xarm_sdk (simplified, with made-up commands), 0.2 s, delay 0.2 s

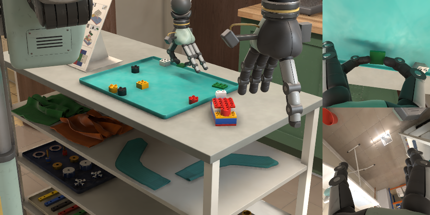R 383 -549 346, 0 0 -100, 0 100 0, 126, tips 0 -75 145, 23 74 147, 0 74 147, -23 74 147. L 578 482 47, 2 -4 -100, -50 86 -5, 25, tips 0 24 129, 23 -92 138, 0 -19 130, -23 -91 139. Base. Camera -42 -1297 702, 26 88 -40, 96 -29 -1
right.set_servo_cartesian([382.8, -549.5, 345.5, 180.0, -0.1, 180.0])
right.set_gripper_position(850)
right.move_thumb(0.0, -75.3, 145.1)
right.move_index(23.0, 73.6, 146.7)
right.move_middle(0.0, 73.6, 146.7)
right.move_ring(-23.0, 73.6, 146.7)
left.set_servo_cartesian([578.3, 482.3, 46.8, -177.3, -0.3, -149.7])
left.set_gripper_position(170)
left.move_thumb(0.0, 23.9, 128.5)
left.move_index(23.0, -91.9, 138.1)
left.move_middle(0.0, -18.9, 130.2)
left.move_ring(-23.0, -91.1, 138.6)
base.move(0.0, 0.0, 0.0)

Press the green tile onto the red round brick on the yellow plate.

right.set_servo_cartesian([383.0, -549.9, 345.4, 179.9, -0.1, 180.0])
left.set_servo_cartesian([576.4, 391.2, 67.0, -178.0, -0.7, -140.5])
left.set_gripper_position(70)
left.move_thumb(0.0, 20.5, 127.3)
left.move_index(23.0, -92.8, 137.1)
left.move_middle(0.0, -15.3, 128.5)
left.move_ring(-23.0, -91.9, 138.0)
